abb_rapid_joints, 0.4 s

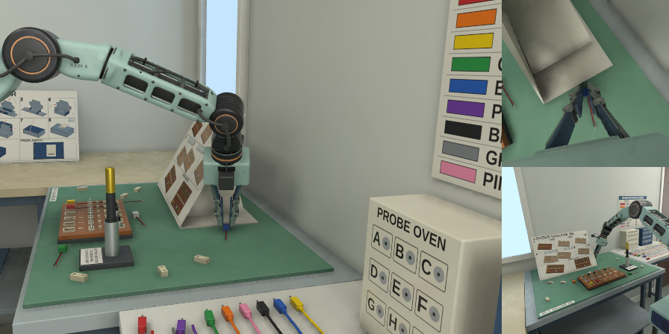R joints 8 50 2 62 28 65 89, 700 47 39, 14 45 -88, 96 -29 1, 13. Torso joints 256. Base. Camera 396 -974 374, 33 92 -20, 94 -33 3
MoveAbsJ [8.3,49.9,2.4,62.3,28.4,65.0,88.5], vmax, fine, tool0;
g_MoveTo 13.4;
Set_torso [256.0];
Set_base [0.0,0.0,0.0];

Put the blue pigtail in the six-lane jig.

MoveAbsJ [8.3,49.6,2.5,61.3,27.9,66.5,87.9], vmax, fine, tool0;
g_MoveTo 7.0;
